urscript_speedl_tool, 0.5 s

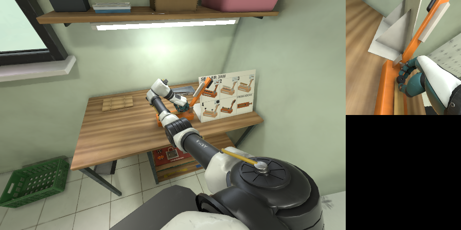R 68 567 580, 15 99 -1, 99 -15 -5, 18, tips 10 30 123, 24 63 125, 5 62 124, -10 43 55, -22 42 51. Base. Head -34 45. Camera 1449, 1 73 68, 100 -2 0

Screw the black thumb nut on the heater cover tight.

speedl(in_tool([-0.001, 0.000, -0.001, 0.02, 0.01, 0.01]), a=5)
rq_move(164)
set_thumb([-0.010, -0.041, 0.006])
set_index([0.002, 0.028, 0.003])
set_middle([0.000, 0.026, 0.004])
set_ring([0.000, -0.002, 0.009])
set_little([0.000, -0.003, 0.004])
set_base([0.000, 0.000, 0.000])
set_head([0.00, 0.00])
